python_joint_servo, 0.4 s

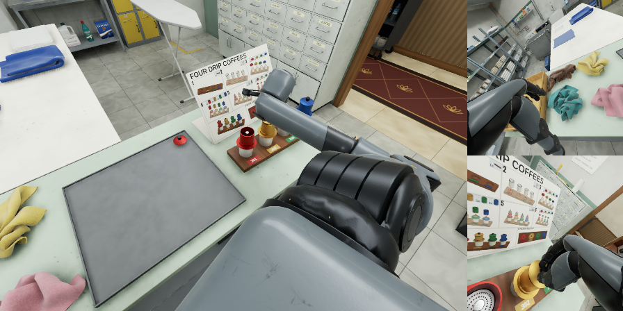R joints -30 52 23 119 21 -82 71, 363 -616 166, 2 -3 -100, 36 -93 3, 7, tips 16 35 123, 25 59 124, 6 59 124, -14 42 56. L joints -13 64 41 131 67 -94 28, 429 465 364, 0 0 -100, -98 -19 0, 96, tips 17 13 122, 29 -106 123, 6 -107 125, -18 -107 121. Torso joints 769. Base. Head -52 50. Camera 98 -60 659, 39 -50 -77, -79 -62 0
right.servo_j([-0.525, 0.902, 0.400, 2.071, 0.375, -1.431, 1.239])
right.gripper.move(0.007)
right.move_thumb(0.016, 0.035, 0.123)
right.move_index(0.025, 0.059, 0.124)
right.move_middle(0.006, 0.059, 0.124)
right.move_ring(-0.014, 0.042, 0.056)
left.servo_j([-0.228, 1.120, 0.708, 2.285, 1.164, -1.638, 0.484])
left.gripper.move(0.096)
left.move_thumb(0.017, 0.013, 0.122)
left.move_index(0.029, -0.106, 0.123)
left.move_middle(0.006, -0.107, 0.125)
left.move_ring(-0.018, -0.107, 0.121)
torso.move(0.769)
base.move(0.000, 0.000, 0.000)
head.move(-0.906, 0.881)

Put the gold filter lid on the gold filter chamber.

right.servo_j([-0.524, 0.896, 0.387, 2.062, 0.363, -1.418, 1.243])
right.gripper.move(0.000)
right.move_thumb(0.018, 0.046, 0.119)
right.move_index(0.025, 0.053, 0.122)
right.move_middle(0.006, 0.053, 0.122)
right.move_ring(-0.013, 0.042, 0.057)
